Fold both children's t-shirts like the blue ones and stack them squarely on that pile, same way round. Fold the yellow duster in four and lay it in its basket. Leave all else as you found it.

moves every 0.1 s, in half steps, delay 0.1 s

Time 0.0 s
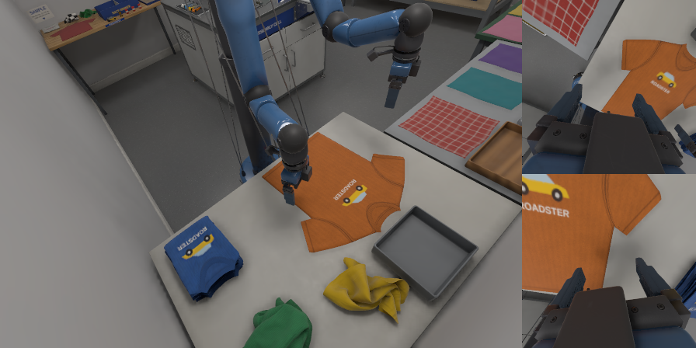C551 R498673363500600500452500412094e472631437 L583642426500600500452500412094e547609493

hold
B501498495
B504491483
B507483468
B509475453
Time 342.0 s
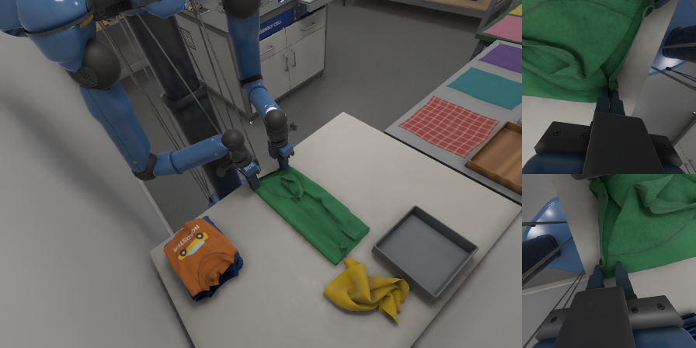C551 R458698390513599492561486422024e372651387 L488698410503600495438506579006e462645489

R505502496500500500495
R505504496
R505504496500500500495
R505502494
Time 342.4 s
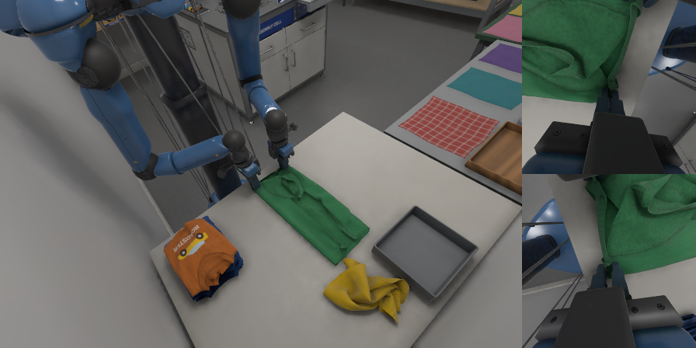C551 R459698389513599492561486422015e373651387 L488698410503600495438506579006e462645489

R505502494500500500496
R505502496
R505504496
hold
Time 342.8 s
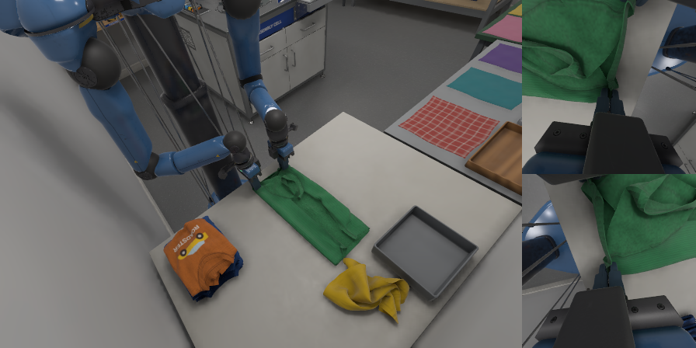C551 R460698388513599492561486422007e373651388 L488698410503600495438506579006e462645489

hold
hold
hold
hold
R501506498
hold
R499504497
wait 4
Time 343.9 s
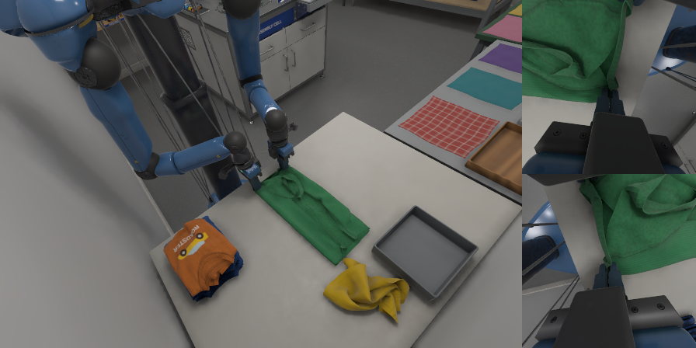C551 R460698388513599492561486422007e374651388 L488698410503600495438506579006e462645489

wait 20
R501506498
hold
hold
R500504500
hold
hold
hold
hold
hold
hold
hold
R501506498
hold
R498504499
hold
hold
hold
R501506498
hold
hold
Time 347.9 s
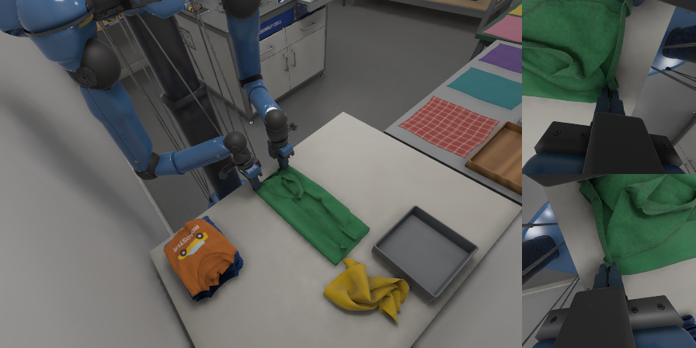C551 R460698388513599492561486422007e374651388 L488698410503600495438506579006e462645489

R498504499
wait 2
R502492496498500504500 L504492497501500498500
R505478494 L505478494497500496500
R509466491499500506500 L509466491496500495500
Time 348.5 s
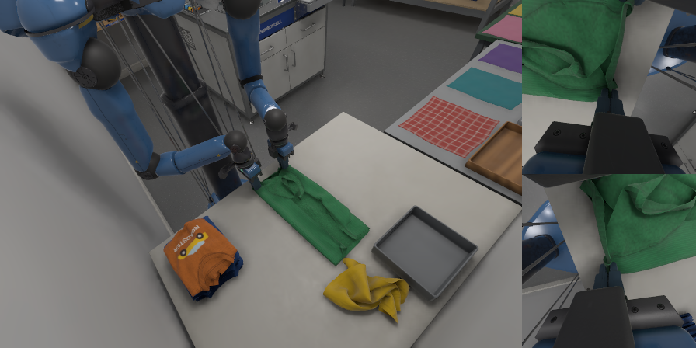C551 R461697388512599491561486422006e374651388 L488697409504600495438506579005e462645488

R512456486498500508500 L513456489495500493500
R516450481494500503500 L518450482491500491500
R523450478490500497500 L522450475490500493500
R526454471490500493500 L526454468489500492500
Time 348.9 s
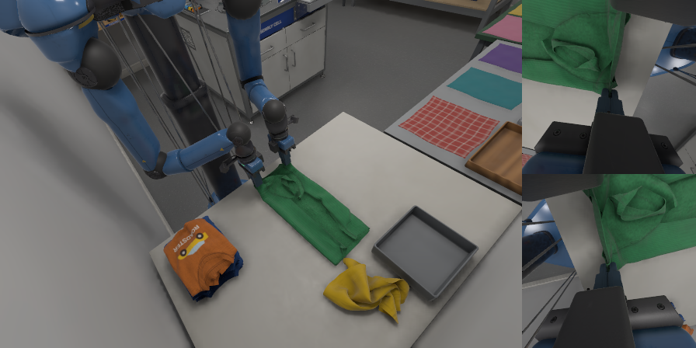C551 R464687384509599488561485422005e381652388 L491687406509599489439514578004e463646487

R530456464489500492500 L529456466489500490500
R532460460489500492500 L533458463489500490500
R534464461489500492500 L536462462489500490500
R536464460489500492500 L535466459489500492500
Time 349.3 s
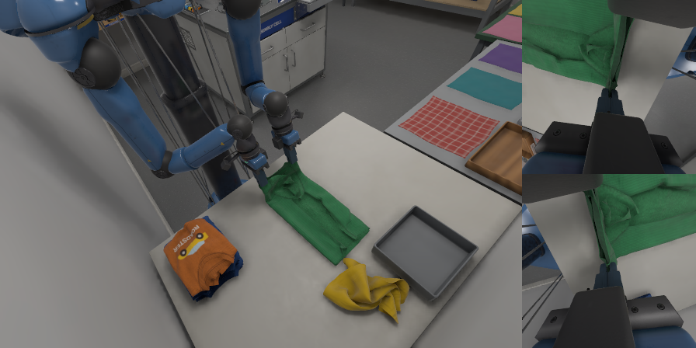C551 R470677376515597481560475424005e387652389 L498677398516597481440525576004e464648481

R535466459489500490500 L535468459490500493500
R536470458489500490500 L536470458491498491500
R538474457490500493500 L537474456491500491500
R539480455493500496500 L538480457492500494500
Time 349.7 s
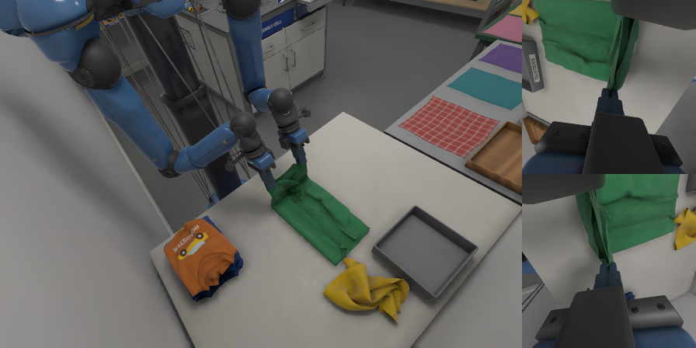C551 R478670367522594473558465426005e394652388 L506670389522594474442534574004e466650472

R539486455496500498500 L541484456
R540488453 L540488453
R541490451 L540492453
R541496451502500501500 L540496453504500502500
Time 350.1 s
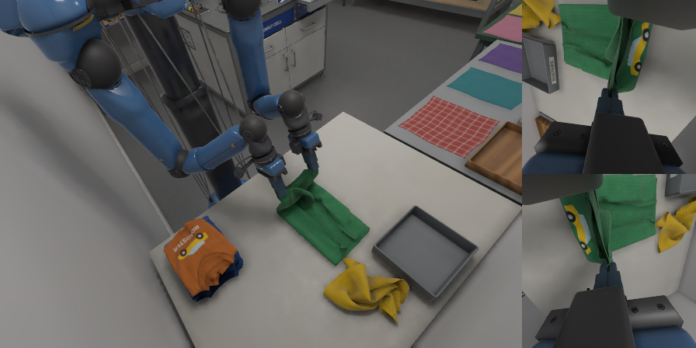C551 R487667356522593471558463427005e403651386 L514667378523593471442537573004e471652460

R539502455506500505500 L540500453506500505500
R539510455510500507500 L540508453510500507500
R540516453511500508500 L539516455513500509500
R539520455512500511500 L539522455512500511500
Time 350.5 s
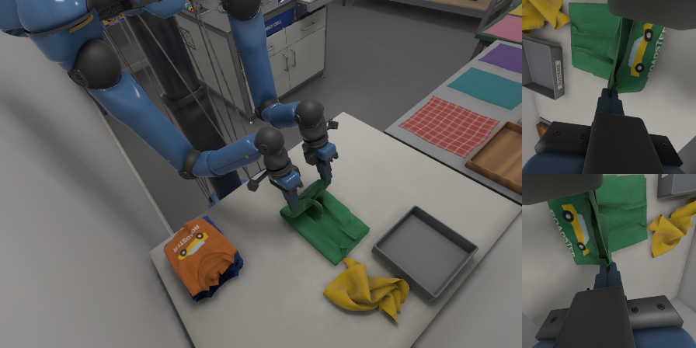C551 R496668345518595476559470425005e415648381 L523668367519596477441530575004e478651444

R537522456512500511500 L537524456512500511500
R536526458512500511500 L536526458512500511500
R535530459514500512500 L535528459512500511500
R534532461514500512500 L534532461514500512500
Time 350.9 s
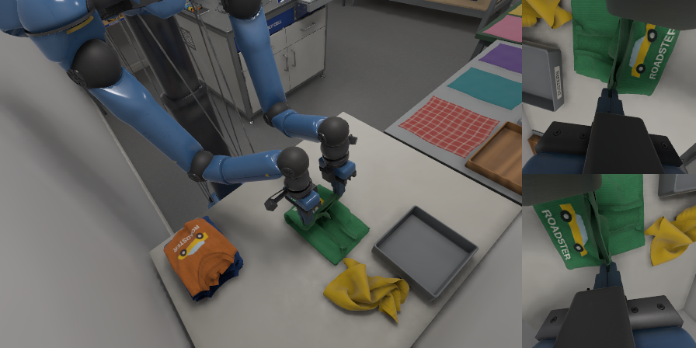C551 R504674335510599487561484423005e427642373 L531674357510599488439516577004e487647430

R534536461515500510500 L533536463514500512500
R533540463515500510500 L532538465512500511500
R529540466512500511500 L529540466513500509500
R526540471511500510500 L526540471513500509500
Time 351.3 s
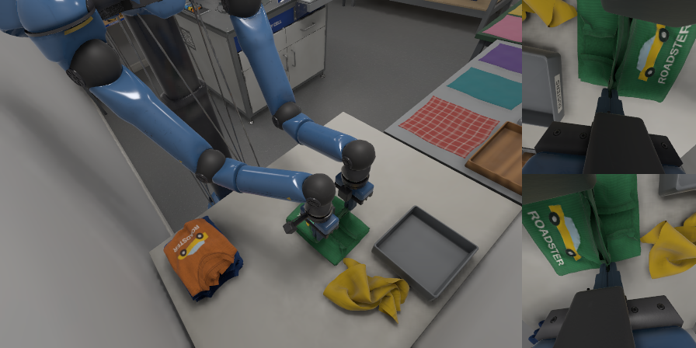C551 R511683326501600499562498422005e438633364 L539683349501600499438502578004e496641418

R523538474510500507500 L522538475511500508500
R517532480508500506500 L516532481508500506500
R511524488506500505500 L512524486504500505500
R505512496 L505512494
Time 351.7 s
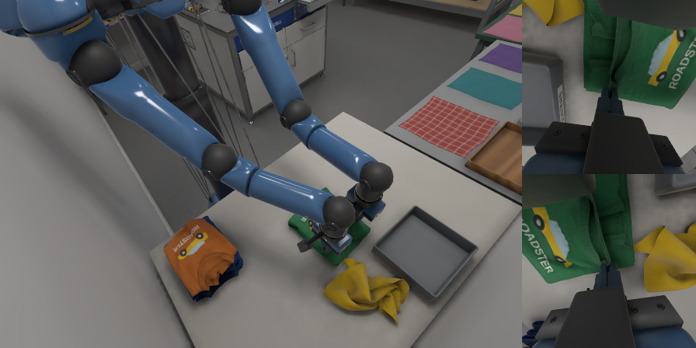C551 R516691321495600506562508422005e449620356 L543691343495600507438492578004e502632408

hold
L499498502
hold
hold
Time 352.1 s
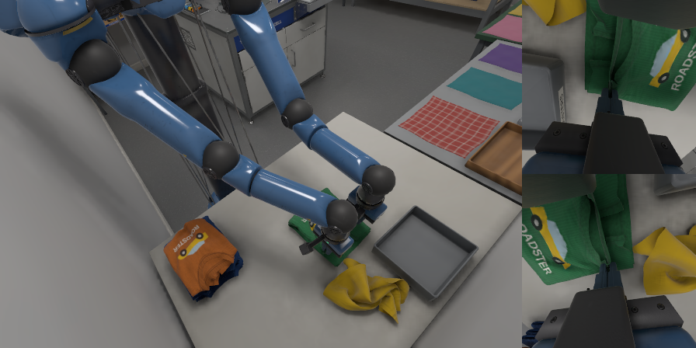C551 R516691320494600507562509422005e451616354 L543691343495600507438491578004e504631406

hold
hold
hold
hold
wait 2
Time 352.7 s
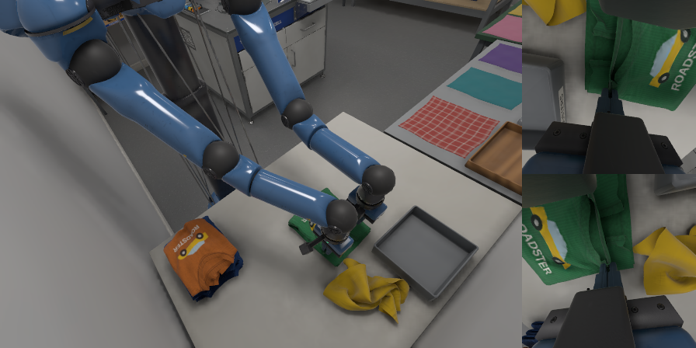C551 R516691320494600507562509422005e451617354 L543691343495600507438491578004e504631406

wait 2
R505500496498500499500 L505500494
R508500489496500498500 L510500489496500498500
R510500485496500495500 L511500488496500495500
R512500486494500495505 L511502488494500495506
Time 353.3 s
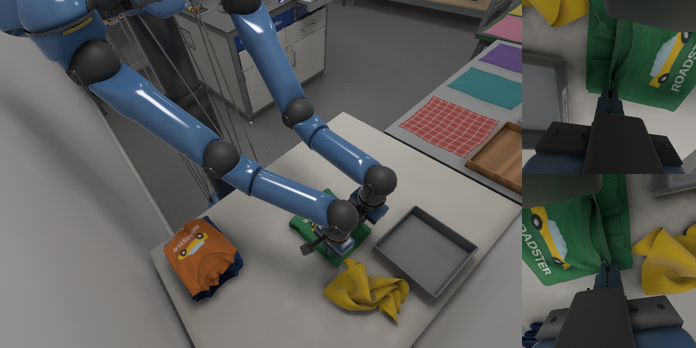C551 R517692319495600505562507422005e452615353 L544691342496600506438492578004e504630405

R507500490494500495500 L507500490494500495500
R505500494496500495514 L505500494496500495515
R505500494496500498500 L504500493496500498500
R506498492496500498500 L506500492496500498500
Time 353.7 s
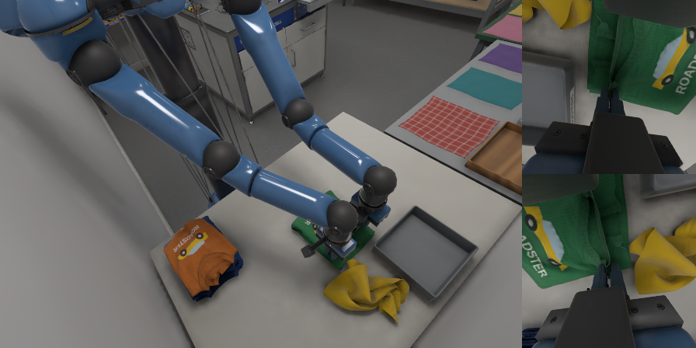C551 R519692317499600502562502422018e452616354 L546692339499600502438498578014e504630406

R507498490496500495500 L509498491497500496500
R507500490496500495500 L507498490496500495500
R512500486492500494500 L510498485492500494500
R518498478487500491500 L518498478487500491500
